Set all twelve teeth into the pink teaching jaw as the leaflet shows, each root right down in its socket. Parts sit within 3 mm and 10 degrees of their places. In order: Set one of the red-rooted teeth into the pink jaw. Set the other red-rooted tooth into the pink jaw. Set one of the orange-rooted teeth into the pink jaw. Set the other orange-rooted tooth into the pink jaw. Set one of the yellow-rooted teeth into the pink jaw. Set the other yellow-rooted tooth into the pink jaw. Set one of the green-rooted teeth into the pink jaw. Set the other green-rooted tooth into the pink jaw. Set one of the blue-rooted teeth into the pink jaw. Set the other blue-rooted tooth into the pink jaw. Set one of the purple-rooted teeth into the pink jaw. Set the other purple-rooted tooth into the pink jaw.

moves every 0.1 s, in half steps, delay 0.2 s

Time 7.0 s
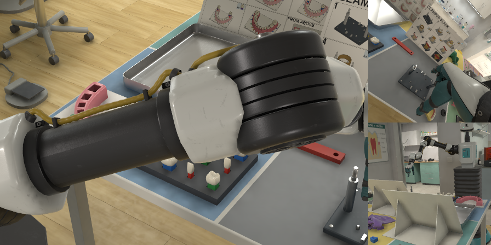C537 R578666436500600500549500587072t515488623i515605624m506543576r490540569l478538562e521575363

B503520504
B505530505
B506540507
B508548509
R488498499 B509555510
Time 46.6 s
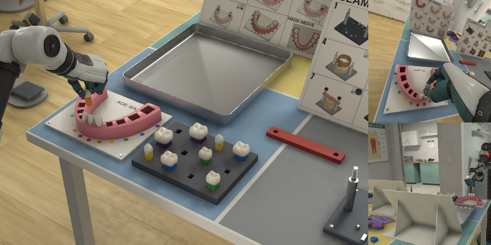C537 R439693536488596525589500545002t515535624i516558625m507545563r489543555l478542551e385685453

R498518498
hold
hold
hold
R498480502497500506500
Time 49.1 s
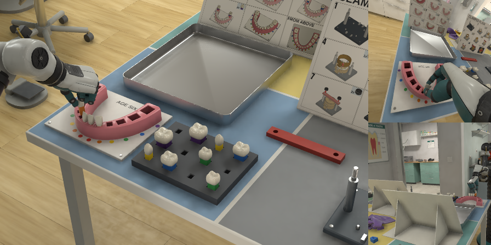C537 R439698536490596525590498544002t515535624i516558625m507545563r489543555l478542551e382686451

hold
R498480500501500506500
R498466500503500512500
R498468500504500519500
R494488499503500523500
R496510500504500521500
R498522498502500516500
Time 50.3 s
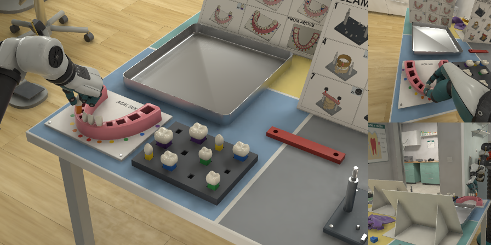C537 R438697536473592528589513544002t515535624i516558625m507545563r489543555l478542551e391684449

R496464502497500490500
R495466507496500483500
R497484510494500479500
R497510508494500481500t502511497
R498522504498500486500
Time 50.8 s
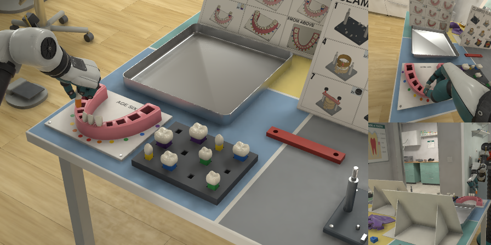C537 R438693537481595526590506544002t515535624i516558625m507545563r489543555l478542551e387684454

R498520500499500492500
hold
R498498500500500498500
hold
hold
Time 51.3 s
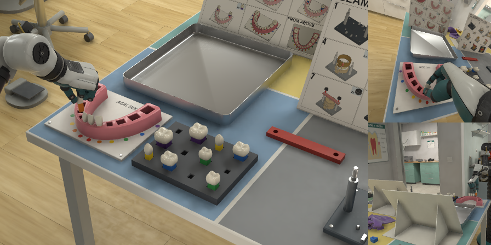C537 R438697538488596525590500544002t516535624i516558625m507545563r489543555l478542551e383685454

R496496498
R499496492
R499498490
R501502492
R498506498
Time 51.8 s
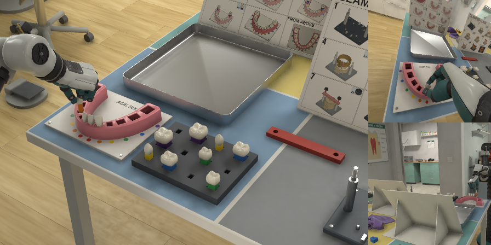C537 R438697537488596525590500544002t516535624i516558625m507545563r489543555l478542551e383685453

R498510500
R496510500
R498510500
R498508500
R498508500
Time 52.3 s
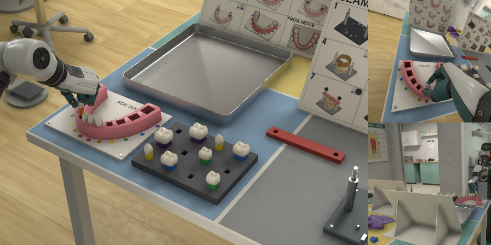C537 R439700536488596525590500544002t516535624i516558625m507545563r489543555l478542551e382686452

R498508500
R498508500
R498508500
R496508500
R496508500
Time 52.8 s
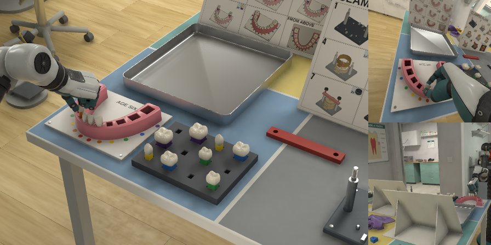C537 R439702536488596525590500544002t516535624i516558625m507545563r489543555l478542551e382686451

R498508500
R498508500
R498508500
R498510500t500511497
R498510500
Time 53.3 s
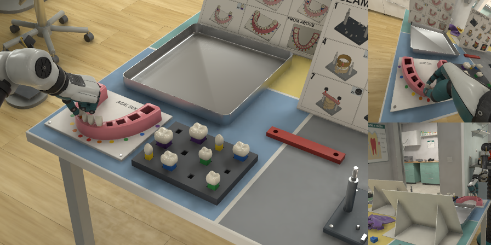C537 R439705536488596525590500544002t516535624i516558625m507545563r489543555l478542551e381686450

R498508500
hold
R498498500
hold
R498498502
hold
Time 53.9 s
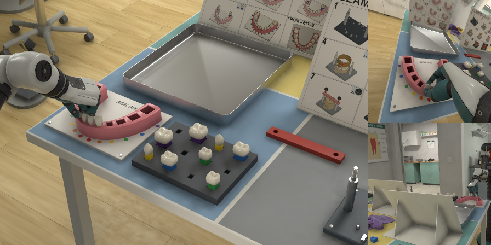C537 R439706536488596525590500544002t516535625i516558625m507545563r489543555l478542551e381686449

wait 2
Rt500510497i501491497
Rt500504499i501496499
Rt500499500i500501500
Rt500497500i500502500
Rt500496500i499504500
Rt500494500i499506500m500500502r500499502l500499501
Rt500496500m500499506r500498506l501498505
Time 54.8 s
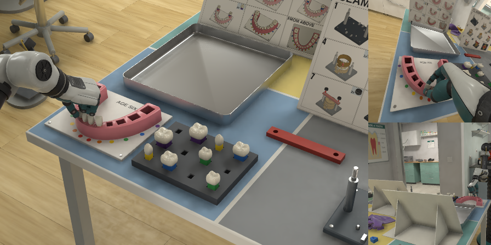C537 R439706536488596525590500544007t516532625i516560625m507545563r489543555l478542551e381686450

Rm500499504r500498504l501499503
Rt500499500i500502500m500499506r500498506l501499505
R498482500t500498500i500502500m499501504r500499505l500500503
R498462500r500499505l500500502
R515444496496496496500m500500502r500500502l500500502
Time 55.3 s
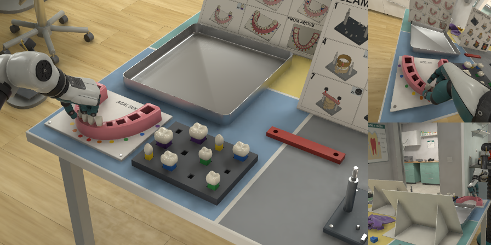C537 R438706536488596525590500544013t515528625i515566625m507544570r490540562l478540556e381686450

R537442490491490491500m500500502r500500501
R567454482485486488500
R588476474482484486500m500500502l501499501
R602492470482482484500
R604498470482480484500m500499501
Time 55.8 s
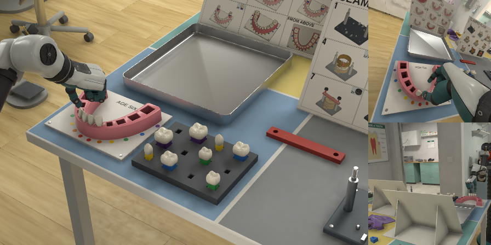C537 R447695534492598518587498549015t515526625i515568625m506544573r490540566l478540559e394683451

R602496470482480484500
R600498471482482484500
R600498471482482484500
R600498471482482484500
R602498470482482482500
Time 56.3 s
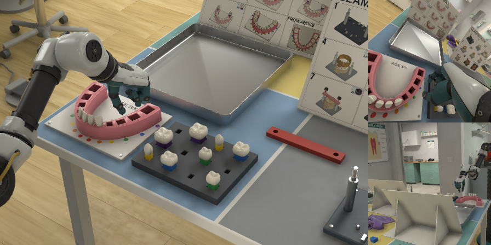C537 R473696526503600502577496563015t515526625i515568625m506543574r490540566l479539559e413674446

R602498468482482482500
R602498468482482482500
R600498469482480484500
R596502471484482484500
R586506474486484484500
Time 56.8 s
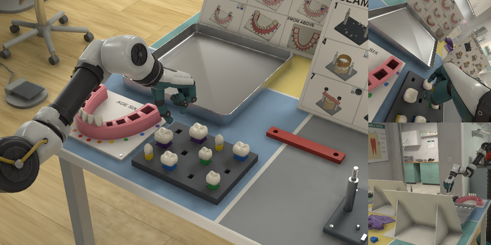C537 R499696518517598488566498575015t515526625i515568625m506543574r490540566l479539559e423665448

R565514479489488489500
R542520487493492491500
R519516492496496496500
hold
hold
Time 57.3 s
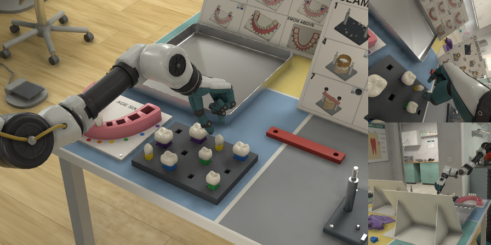C537 R517700513527594481558500582015t515526625i515568625m506543574r490540566l479539559e427659454

R496496500
hold
R496500500
R496512500
R494524497
R494530497
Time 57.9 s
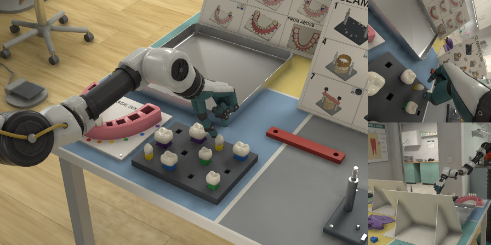C537 R517702513528594480557500582015t515526625i515568625m506543574r490540566l479539559e427659454

R496526498t500502500
R496518500t500506499i500495499m500500499r500500499l500500499
R498510500t500501500i500499500m500500501r501500500l501500500
Rt500504499i500496499m500501500l501500500
Rt500499500i500501500m500500501r500500501l500500501
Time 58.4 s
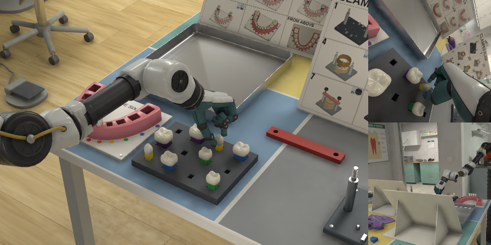C537 R517708513528594480557500582010t515529624i515566625m506543573r490540566l479539559e426660455

Rt500504499i500497499m500500499r499500499l499500500
Rt500503501i500498501m500500501r499500500
Ri500498501
Rt500503501i500498501l501500500
Rt499505500i500495500
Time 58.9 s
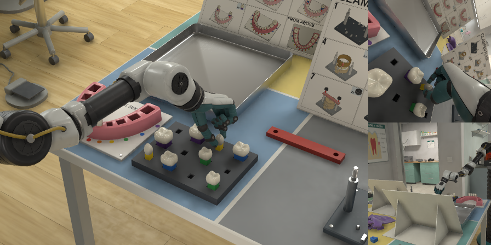C537 R517708513528594480557500582007t515532624i515564625m506543574r490540566l478539559e426660455

Rt500503499i500498499
Rt501506498i501494498m500500498r500500499
Rt501511496i501490496m500500497r500500497l500500497
R496496500t501512496i502488497m500500497l501500497
R496490500i502489497m500500497r500500497
